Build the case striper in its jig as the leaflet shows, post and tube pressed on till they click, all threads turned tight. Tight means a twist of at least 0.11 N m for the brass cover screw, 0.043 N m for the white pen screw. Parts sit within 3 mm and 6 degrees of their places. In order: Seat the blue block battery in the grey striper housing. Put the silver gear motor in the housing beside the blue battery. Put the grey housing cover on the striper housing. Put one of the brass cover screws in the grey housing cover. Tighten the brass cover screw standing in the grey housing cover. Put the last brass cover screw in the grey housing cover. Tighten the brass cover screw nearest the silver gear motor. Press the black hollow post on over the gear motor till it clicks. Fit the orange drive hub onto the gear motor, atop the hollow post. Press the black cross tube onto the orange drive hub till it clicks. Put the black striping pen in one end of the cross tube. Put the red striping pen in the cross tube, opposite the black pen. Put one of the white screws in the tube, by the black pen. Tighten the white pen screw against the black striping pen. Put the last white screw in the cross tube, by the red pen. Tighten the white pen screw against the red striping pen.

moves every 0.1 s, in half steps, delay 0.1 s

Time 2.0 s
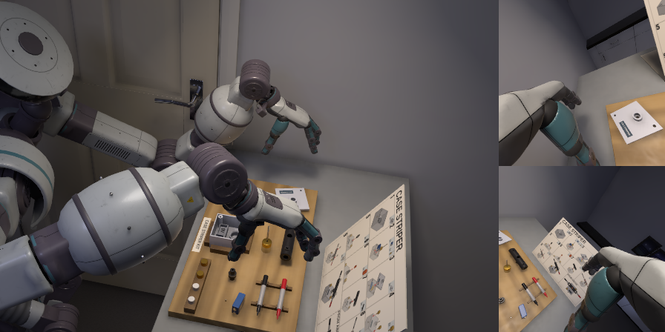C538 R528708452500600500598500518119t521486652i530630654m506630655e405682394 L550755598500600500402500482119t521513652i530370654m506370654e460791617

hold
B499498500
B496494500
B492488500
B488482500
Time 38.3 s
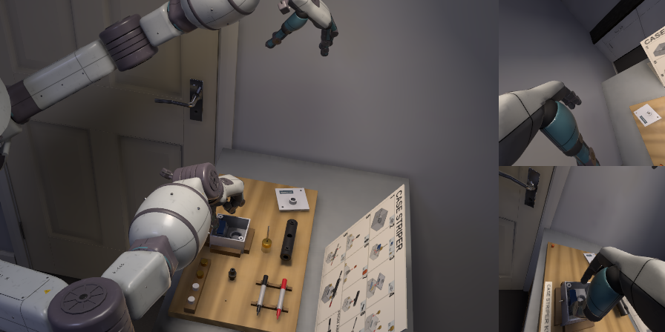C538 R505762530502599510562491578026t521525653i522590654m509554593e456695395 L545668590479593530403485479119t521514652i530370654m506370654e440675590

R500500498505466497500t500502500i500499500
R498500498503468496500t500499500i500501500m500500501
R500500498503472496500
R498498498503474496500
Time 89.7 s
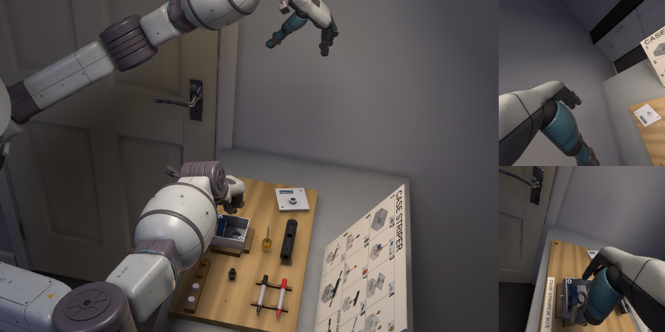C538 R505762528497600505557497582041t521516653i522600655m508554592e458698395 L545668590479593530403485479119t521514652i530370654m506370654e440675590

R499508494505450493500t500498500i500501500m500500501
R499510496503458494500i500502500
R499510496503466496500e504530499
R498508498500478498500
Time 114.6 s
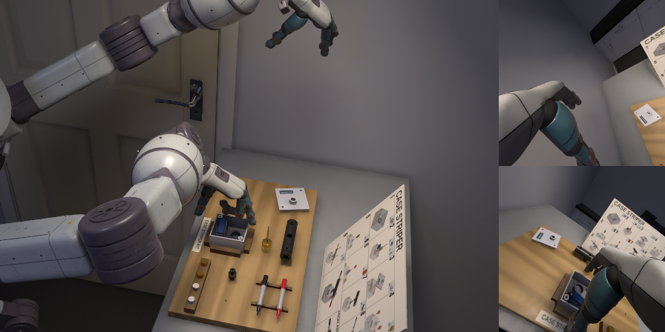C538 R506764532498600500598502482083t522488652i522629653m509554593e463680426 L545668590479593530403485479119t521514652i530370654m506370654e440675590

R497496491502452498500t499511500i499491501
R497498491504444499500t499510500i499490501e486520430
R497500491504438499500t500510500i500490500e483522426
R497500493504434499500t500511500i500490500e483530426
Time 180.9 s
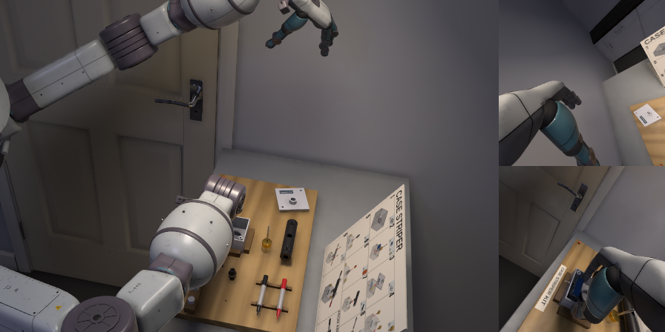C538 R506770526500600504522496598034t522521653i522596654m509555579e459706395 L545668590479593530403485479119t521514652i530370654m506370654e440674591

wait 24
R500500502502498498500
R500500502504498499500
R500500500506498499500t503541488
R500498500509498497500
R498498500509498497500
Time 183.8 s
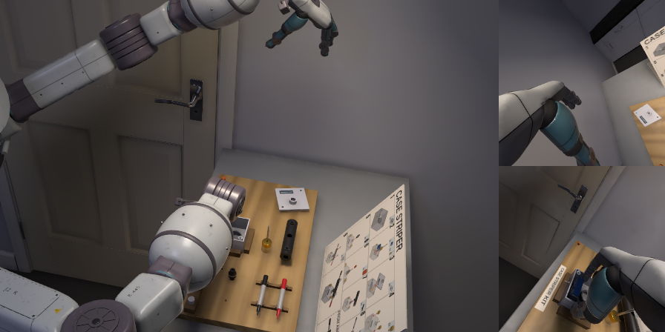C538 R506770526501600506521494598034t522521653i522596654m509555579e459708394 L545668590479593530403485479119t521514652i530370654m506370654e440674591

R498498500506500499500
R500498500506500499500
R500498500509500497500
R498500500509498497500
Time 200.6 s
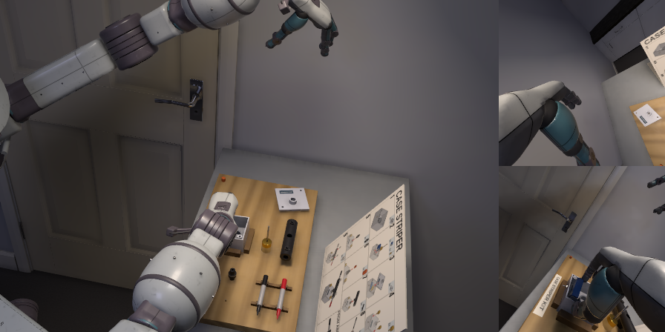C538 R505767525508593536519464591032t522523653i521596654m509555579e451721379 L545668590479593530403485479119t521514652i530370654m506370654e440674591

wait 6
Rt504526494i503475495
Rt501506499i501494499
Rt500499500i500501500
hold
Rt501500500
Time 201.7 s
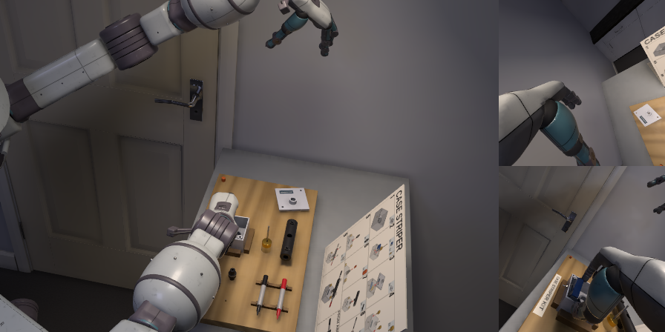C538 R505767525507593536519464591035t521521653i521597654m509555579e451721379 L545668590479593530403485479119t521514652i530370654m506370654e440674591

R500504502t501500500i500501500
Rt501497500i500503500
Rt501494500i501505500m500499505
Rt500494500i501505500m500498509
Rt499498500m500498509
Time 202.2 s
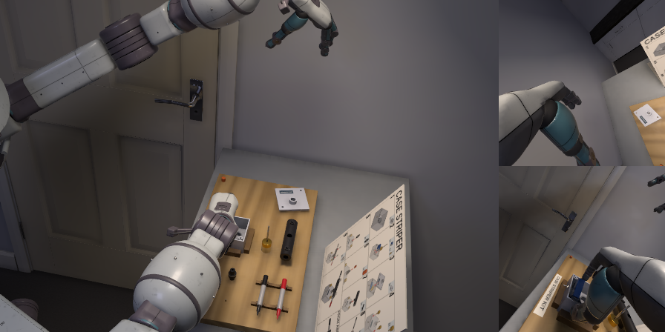C538 R505768525507593535519464591040t522518653i521601654m509555580e451721379 L545668590479593530403485479119t521514652i530370654m506370654e440674591

Ri500499500m500500508
Rt500502500i500497500m500501505
Ri500497500m500501503
R500496500i500497500
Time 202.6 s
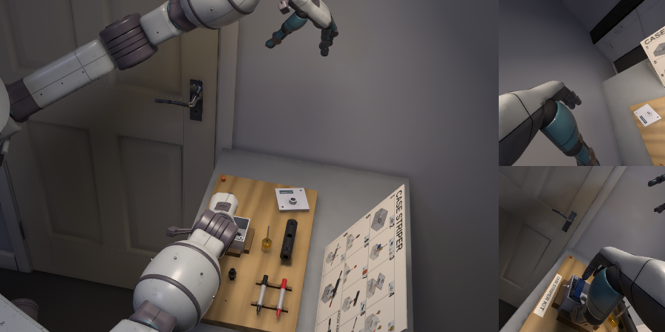C538 R505768525507593535519464591042t521516653i522602654m509554591e451721379 L545668590479593530403485479119t521514652i530370654m506370654e440674591

R499486504500502500500m500500501
R501476506502506502500
R501470506503512505500
R502470502503518507500e494462497
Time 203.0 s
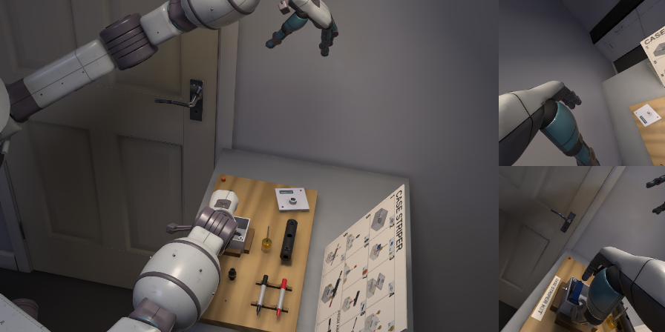C538 R505765526507593536521464591040t522516653i522600654m509554593e451720380 L545668590479593530403485479119t521514652i530370654m506370654e440674591

R500470500504524509500e489452492
R498472498504530511500e487450492
R499476496506532511500e487456494
R498480498506534513500e489464494
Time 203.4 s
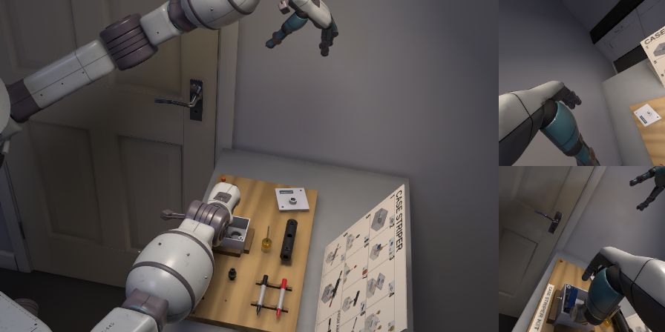C538 R505759526507593537538463585040t522516653i522599654m509554593e449711379 L545668590479593530403485479119t521514652i530370654m506370654e440674591

R498484498508534514500e491478494
R500484498506530511500
R500490498505520507500
hold
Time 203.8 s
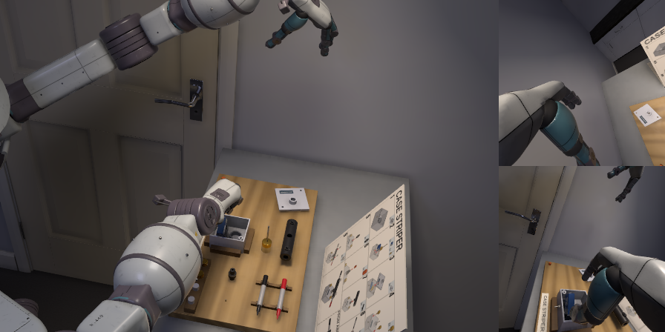C538 R505756525508591540559464572040t522516653i522599654m509554593e448706377 L545668590479593530403485479119t521514652i530370654m506370654e440674591

hold
hold
hold
Rt500496501i501506501m499500508
Rt499486502i505516502m498506530
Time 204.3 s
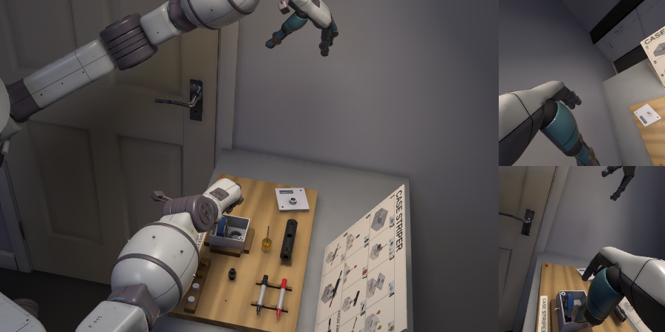C538 R505755525508591540562464569040t522516653i522600654m509554593e447707377 L545668590479593530403485479119t521514652i530370654m506370654e440675591

Rt500476500i506525500m499536553
Rt500476498i507518499m502563549
Ri503508498m503568528
Ri504505499m500543507
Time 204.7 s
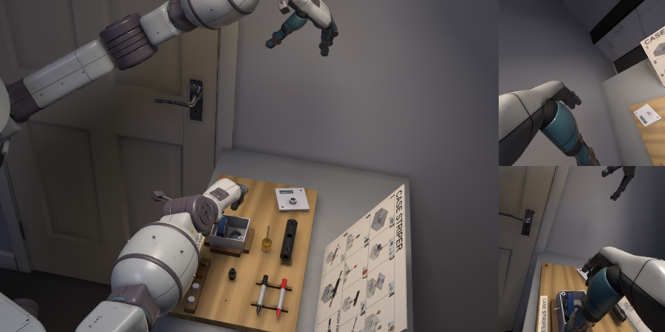C538 R505755525508591540562464570103t521490653i530625655m509601653e447707377 L545668590479593530403485479119t521514652i530370654m506370654e440674591

Ri503504499m500518500
hold
hold
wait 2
R500502498503514507500t500506501i500495501m500498500
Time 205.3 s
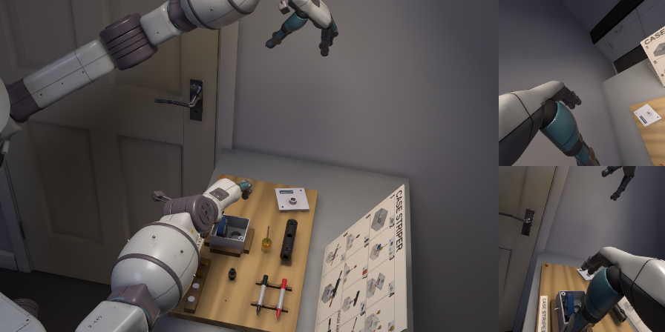C538 R505755525508591540562464570119t521487652i533630654m509630655e447707377 L545668590479593530403485479119t521514652i530370654m506370654e440674591

R500504498506526513500t500510501i500491501m500494500
R498506498507534516500t500512501i500490501m500491500
R498504498507534516500t500511500i500490500m500490500e506516501
R499506496509534518500t500510500i500490500m500490500
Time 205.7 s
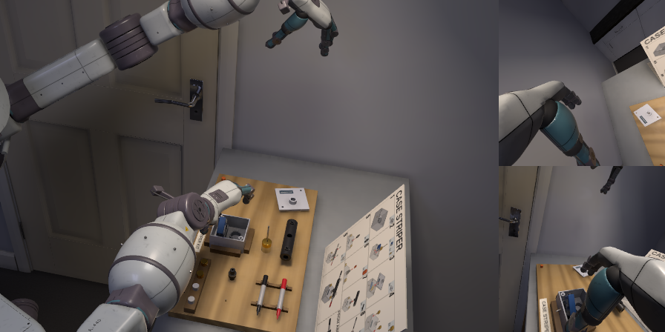C538 R504756525507590542574467558105t522497653i533621655m509624654e448710377 L545668590479593530403485479119t521514652i530370654m506370654e440674591

R498506498509534518500t500510500i500490500m500489500
R499508496507534518500t500511500i500490500m500489500
R498506498507534518500t500511500i500490500m500489500e510504512
R498506498507534518500t500511500i500490500m500490500
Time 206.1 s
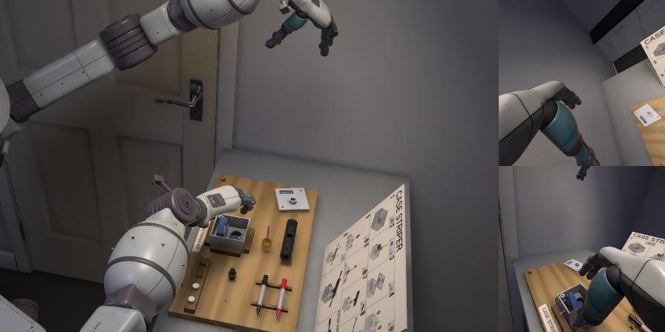C538 R504757524506589546590475536078t522510653i533607655m509610654e449713378 L545668590479593530403485479119t521514652i530370654m506370654e440675591

R498504498507534519500t500510500i500489500m500489500
R498506498507532519500t500509500i500489500m500489500
R498506498507532519500t500508500i500489500m500489500
R498506498505532519500t500508500i500489500m500489500e515492521
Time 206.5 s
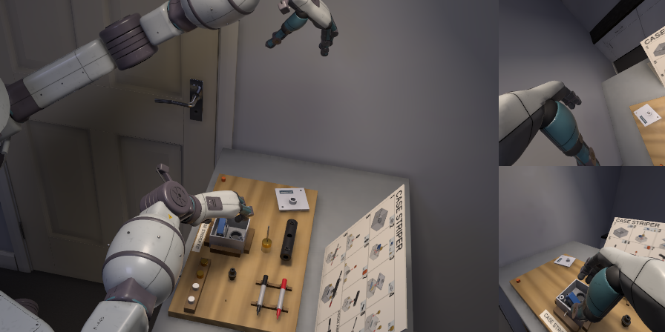C538 R504758524506587549598487512052t522523653i533594655m509596655e451714380 L545668590479593530403485479119t521514652i530370654m506370654e440674591

R498506498505532519500t500509500i500494500m500490500
R500506500505526517500t500503500i500496500m500495500
R500508502504520513500t500503500m500497500
R501510504503514509500t500502499i500497499m500498499
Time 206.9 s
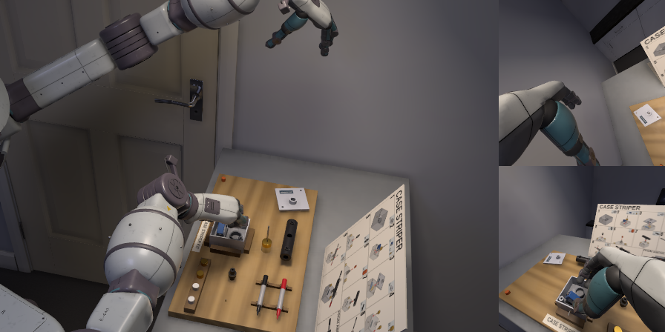C538 R504759524505585552600500491031t522532653i533584655m509584655e454714384 L545668590479593530403485479119t521514652i530370654m506370654e440674591

R499512504501508504500t501510497i500494498m500495498
R501512506500504502500t500499500i501500500m501500500
R501510506t500504500i500499500m500498500
R501510508t500508498i499496499m500496499
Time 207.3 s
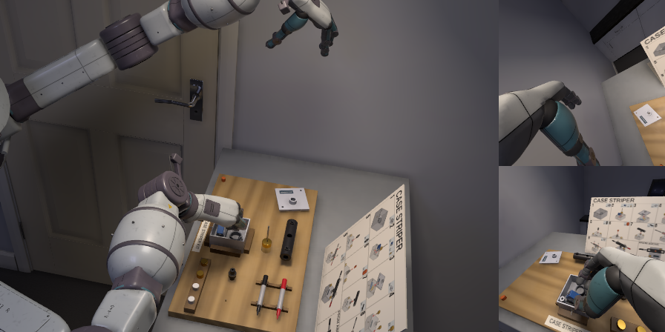C538 R504761524505585553599504484022t522537652i534579654m509581653e456715386 L545668590479593530403485479119t521514652i530370654m506370654e440674591

R501512506t500498501i500502501m500501501e504498509
R501512506i500504501m500503501
R501510506
Ri500501500
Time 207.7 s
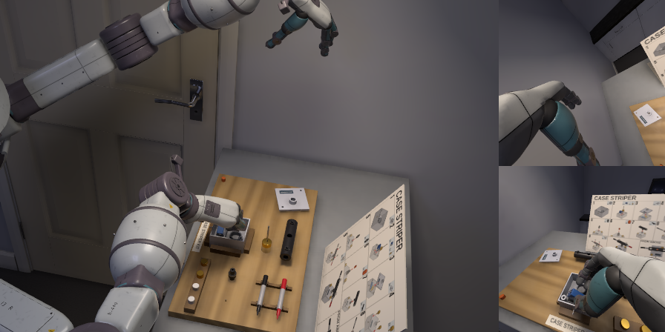C538 R504764526505585553599504483024t522536653i533581655m509581654e457715388 L545668590479593530403485479119t521514652i530370654m506370654e440675591

R500502502
R500500500
hold
R500502500
R500506502502500500500
R499510506
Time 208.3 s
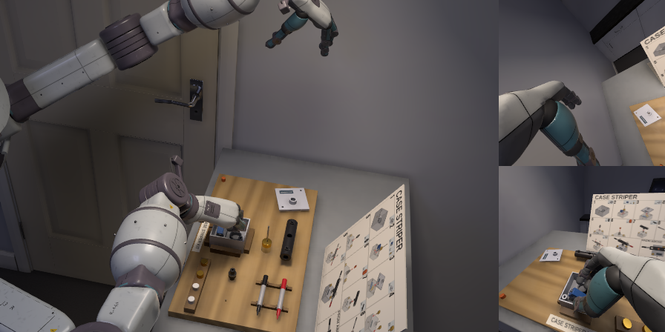C538 R504764526505585553599504483028t522534653i533582655m509582654e457715389 L545668590479593530403485479119t521514652i530370654m506370654e440674591

R501512508504500501500
R501512508
R501512504
R499508504
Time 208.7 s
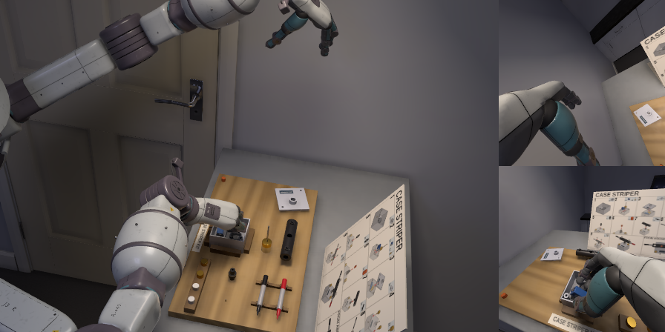C538 R504767528505584554598505483028t522534653i533582655m509582654e458717389 L545668590479593530403485479119t521514652i530370654m506370654e440675591

R500504502
hold
hold
Rt500505500i500496500m500497500
Rt500506500i500494500m500495500
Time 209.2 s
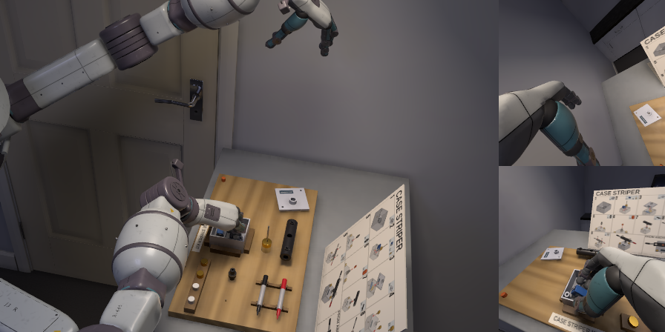C538 R504768528505584554599505483028t522534653i533582655m509582654e458718389 L545668590479593530403485479119t521514652i530370654m506370654e440674591

Rt500506500i500494500m500495500
Rt499506500i500494500m500495500
Rt499505500i500494500m500495500
Rt499501500i500494500m500495500
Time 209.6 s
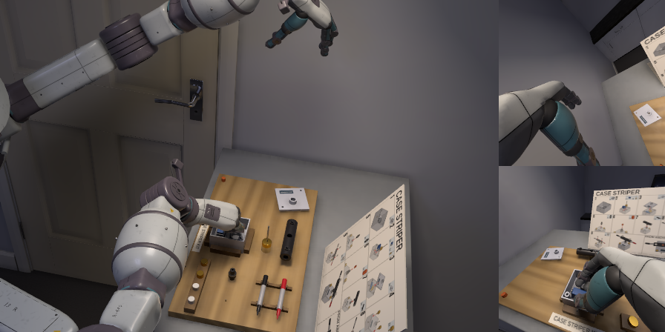C538 R504768528505584554599505484015t522540654i533574655m509576655e458718389 L545668590479593530403485479119t521514652i530370654m506370654e440674591

Rt499500499i500494500m500501500
Ri500494500
Rt500505499i500498499m500498499
Rt500513497i499497498m500493498
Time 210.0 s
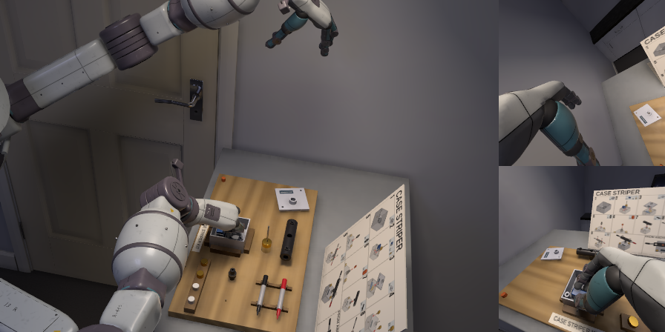C538 R504768528505584554598505483011t522540653i534567655m509576655e458718389 L545668590479593530403485479119t521514652i530370654m506370654e440675591

Rt501521494i498494496m499489496
Rt502525491i498492496m499489495
Rt502525491m499489495
hold
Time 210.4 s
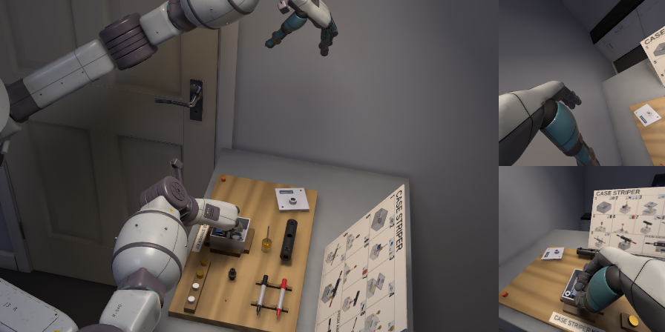C538 R503768529505584554599505484005t522542653i532564653m509572654e458718389 L545668590479593530403485479119t521514652i530370654m506370654e440675591

R504502499500500500500i499494498
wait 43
R502500500500500500500t502522492i499497498m499492496
R500500500t501511496i500504500m499498498
Rt500499499i501512502m500505500
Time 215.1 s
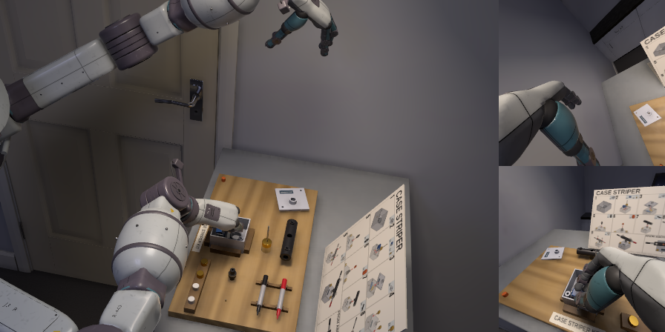C538 R503768529504584555599506484005t522542653i532564653m509572654e458718389 L545668590479593530403485479119t521514652i530370654m506370654e440675591

Rt500494500i501515502m500507501
Rt500493500m500506501
hold
Rt500498500m500501500
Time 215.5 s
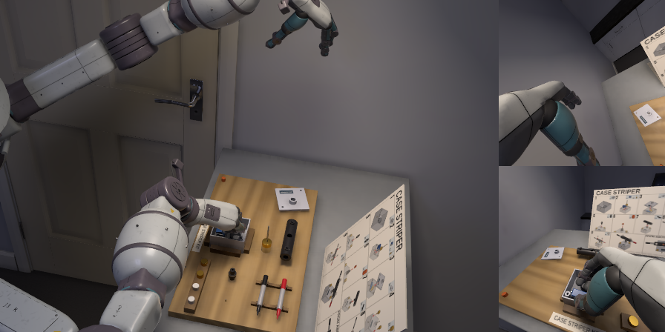C538 R504768528504584555599506484021t522537653i533579654m509579654e458718389 L545668590479593530403485479119t521514652i530370654m506370654e440674591

R500496502498500502500
R500490502493500503500t500501500
R501488504487498504500
R501490506483498505500e513464529
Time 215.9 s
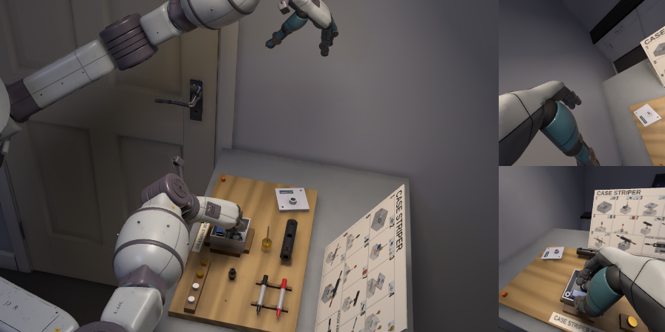C538 R504766529503585552598506484023t522536653i533580654m509580654e458717390 L545668590479593530403485479119t521514652i530370654m506370654e440674591

R501492508479498506500
R501492506474500508500
R499494506
R500498502491500503500
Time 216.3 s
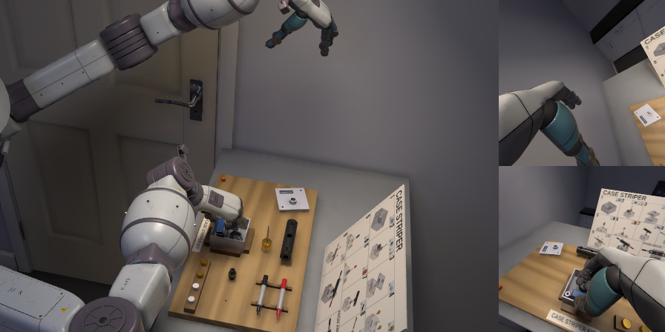C538 R503765529498592539598509484022t522537653i533580654m509580654e461710397 L545668590479593530403485479119t521514652i530370654m506370654e440675591

hold
hold
R500500502496500501500i500499500m500498500
R501500504489500502500t500504500i500496500m500495500
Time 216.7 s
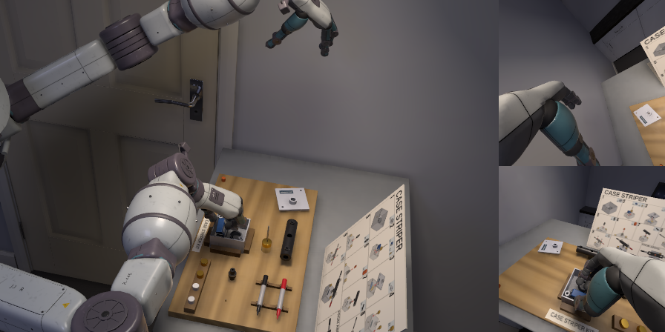C538 R503765529498593537598509484022t522537653i533580654m509580654e462708399 L545668590479593530403485479119t521514652i530370654m506370654e440675591

R501500506487500504500
R501502506487498504500i500496500m500495500
R501502504487498504500t500503500i500495500m500496500
R501500504485500503500t500503500m500497500
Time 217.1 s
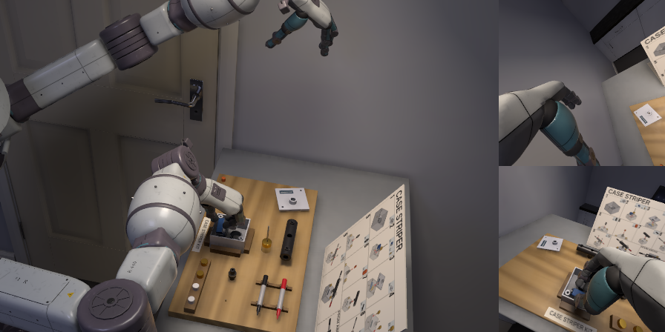C538 R503765530495596529598510484013t522541653i533575655m509574654e464706404 L545668590479593530403485479119t521514652i530370654m506370654e440675591

R501498504485500503500t499503500
R501500504487500504500t500501500m500498500
Rt501508498i500495499m500495498
R500500500496500501500t500501500i500499500m501500500
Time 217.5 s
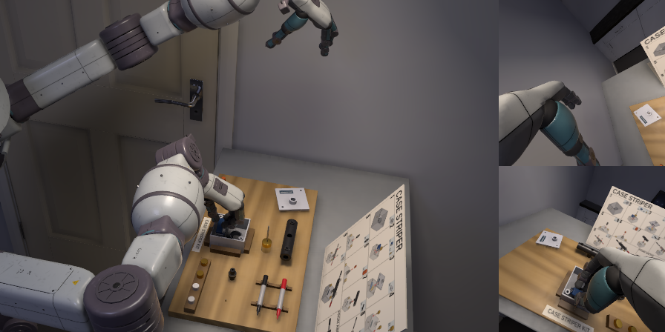C538 R503765530493598520598511483007t522544653i533571654m509571654e466703409 L545668590479593530403485479119t521514652i530370654m506370654e440675591

Rt500504499i500498499m500498499
R500500500t499497501i500502500m500502501
Ri500502501e498494498
R498502502501500506500m500502501
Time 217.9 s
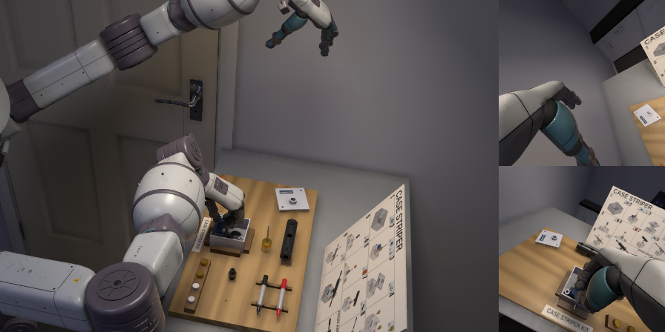C538 R503765530492598519598511483003t522546652i533570654m509570654e466703410 L545668590479593530403485479119t521514652i530370654m506370654e440675591

R495500503502498511500
R495502503502498511500
R496504501503498509500
R496508501
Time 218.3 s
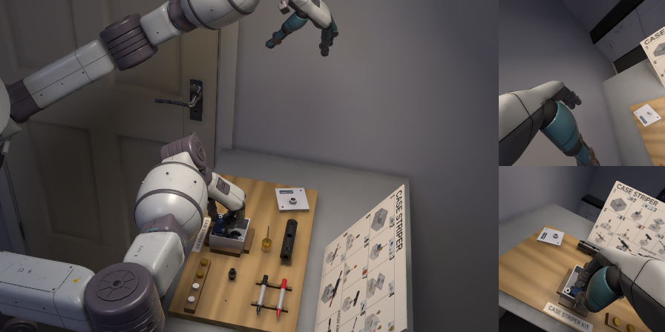C538 R503765530487597520597517484007t521545653i533571655m509573655e466703410 L545668590479593530403485479119t521514652i530370654m506370654e440675591

R497510504
R497512504m499497499
R498512502
R500512502
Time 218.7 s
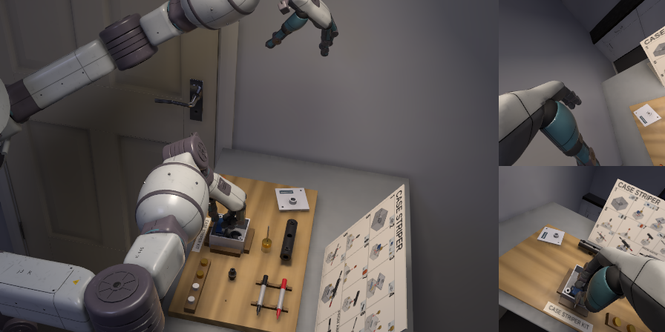C538 R503765531486597520597518484007t521545653i533571655m509572654e466703410 L545668590479593530403485479119t521514652i530370654m506370654e440675591

hold
R500510502
R500510500m500499501
R502510500m501500502
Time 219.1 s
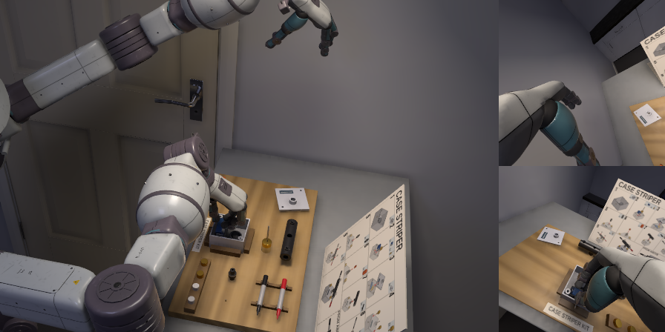C538 R504766531486597520597518484006t521545653i533571655m508570653e466704410 L545668590479593530403485479119t521514652i530370654m506370654e440675591

R502508500
R502508500
R502508500m500503503
R504508501m500504503
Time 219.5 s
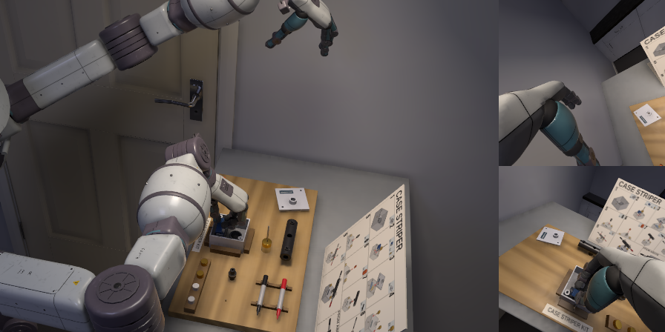C538 R504766530485597520597518484004t521545653i533571655m509567653e466704410 L545668590479593530403485479119t521514652i530370654m506370654e440675591

R504508501m500506503
hold
Rm500501499
hold
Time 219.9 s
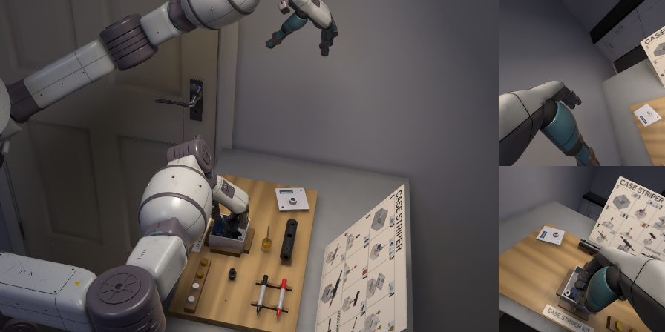C538 R505767531485597520597519484007t521544653i533571655m509573656e466705410 L545668590479593530403485479119t521514652i530370654m506370654e440675591

Rm500499499
hold
hold
R498494500498502498500
R494486499499504494500
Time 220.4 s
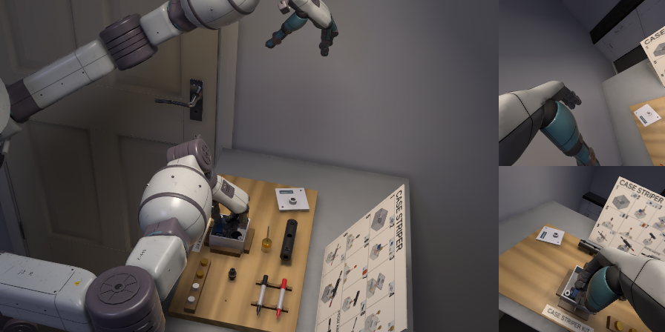C538 R505767530485597520597518484006t521545653i533571655m509572655e466705410 L545668590479593530403485479119t521514652i530370654m506370654e440675591

R490484500499502492500
R484490499497502491500e497482504
R482496501497502491500
R481500505499502494500
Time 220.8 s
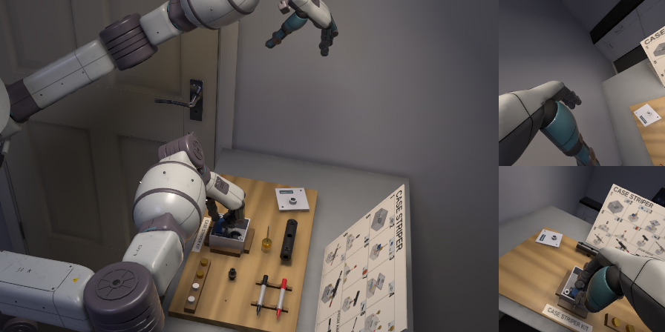C538 R503764530491598519598513482006t521545653i533571655m509572655e466702410 L545668590479593530403485479119t521514652i530370654m506370654e440675591

R487506504499500496500
R493508503
R498508502
R498506502
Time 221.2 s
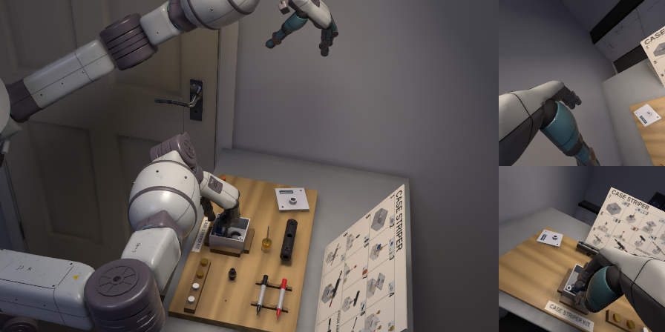C538 R501765531494598519598510482006t521545653i533571655m509572655e466701411 L545668590479593530403485479119t521514652i530370654m506370654e440675591

R500508502
R502510502i501501500
hold
R502512500
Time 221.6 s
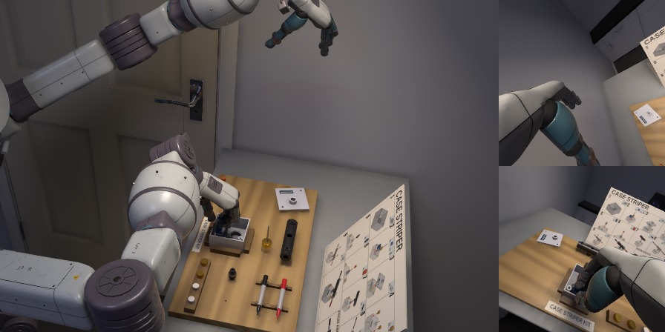C538 R501766531494598519598509481005t521545653i533569654m509572655e466702411 L545668590479593530403485479119t521514652i530370654m506370654e440674591

R504512501i501503501
Ri501504501
R504512501499500504500i501506502
R506512501
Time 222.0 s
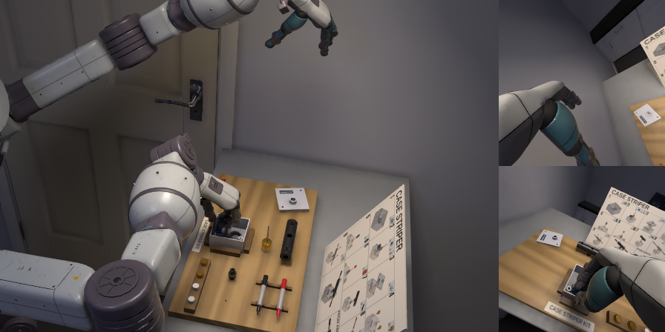C538 R501766531494598519598509481004t521544653i533568653m509571654e466702411 L545668590479593530403485479119t521514652i530370654m506370654e440675591

R508512501i501507502
R508512501502500502500i502509503
R508512499i502510503
R506512499499498504500i502509503
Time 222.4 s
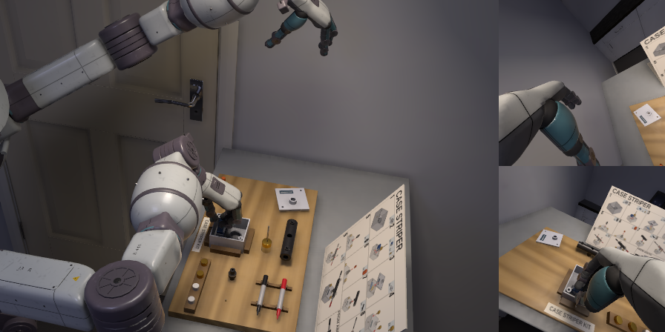C538 R502766531493598520598511481005t521544653i533570654m509570654e466703411 L545668590479593530403485479119t521514652i530370654m506370654e440675591

R506512499
R506514501499500504500i501508503m500502501
R506514501
R506514501i502509503
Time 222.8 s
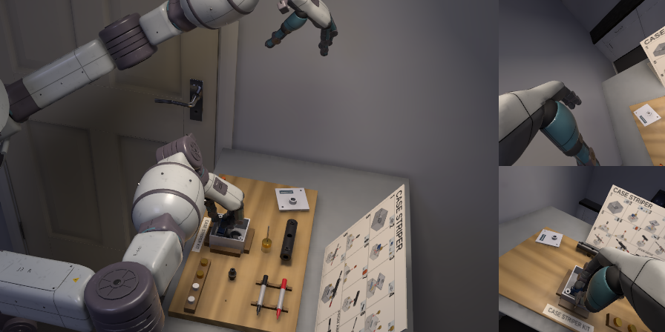C538 R503766531492598520598512482005t521544653i533569654m509571654e466703411 L545668590479593530403485479119t521514652i530370654m506370654e440675591

Rm501501501
Ri502510503
Ri502511503
Ri502511503m500501500
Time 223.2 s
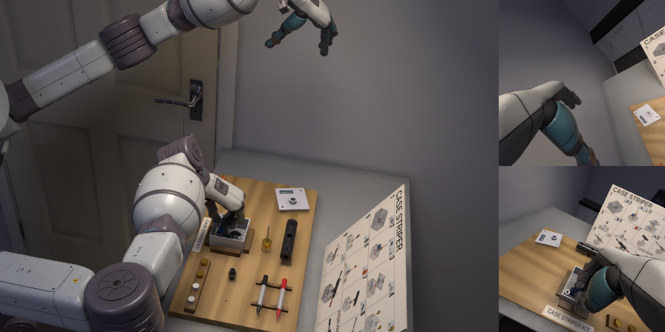C538 R503766530492598520598512482005t521544653i533569654m510572655e466703411 L545668590479593530403485479119t521514652i530370654m506370654e440675591

Ri502511503
R504514503i502512503
R506514501m500499500
R506514501499498504500
R506514501i502511502
R506512501
